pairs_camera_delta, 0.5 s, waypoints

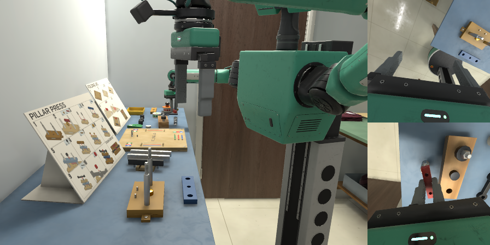R -61 -79 1701, -2 97 24, -93 7 -35, 15. L 14 -36 491, -2 97 24, -32 -24 92, 110. Base. Camera 431, 2 -97 -24

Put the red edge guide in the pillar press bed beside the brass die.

R: position x=-44 y=+20 z=-199 rotation rx=-0.4 ry=+3.7 rz=+0.6 grip=-14 | L: position x=+0 y=-1 z=+0 rotation rx=+0.0 ry=+0.0 rz=+0.1 | base forward=+0 left=+0 turn_left=+0.0
